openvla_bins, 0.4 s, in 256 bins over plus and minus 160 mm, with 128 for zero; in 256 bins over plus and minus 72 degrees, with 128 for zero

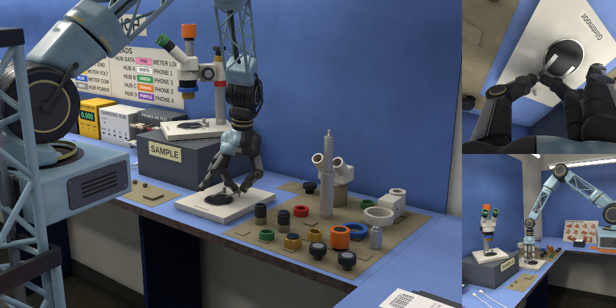R 23 89 1584, -4 92 39, -99 -10 12, 4, tips 0 -16 175, 30 103 173, 0 11 178, -30 95 176. Base. Camera 599, -2 -96 -29

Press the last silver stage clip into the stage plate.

128 130 128 128 128 128 0 128 128 128 128 128 128 128 128 128 128 128 128 128 128 128
